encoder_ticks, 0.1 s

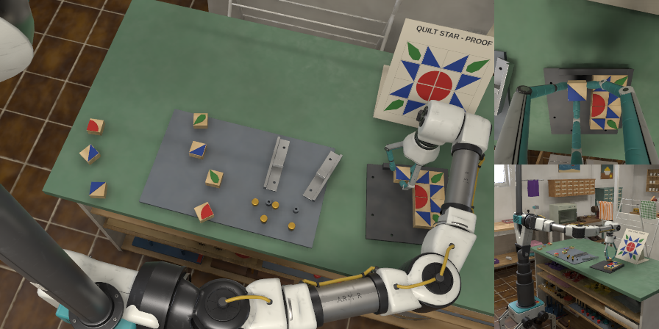R joints 78 70 -74 67 -96 90 -72, 556 -547 61, 0 0 -100, -37 -93 0, 40, tips 0 -26 199, 25 14 200, -21 12 199. Torso joints 326. Base. Camera -72 -283 1333, 39 10 -91, 25 -97 0
2940,2840,1205,2805,959,3067,1227,40,0,-26,199,25,14,200,-21,12,199,326,0,0,2048

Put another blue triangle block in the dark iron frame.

2919,2831,1199,2796,957,3043,1234,25,1,-14,196,10,1,195,-13,6,197,326,0,0,2048
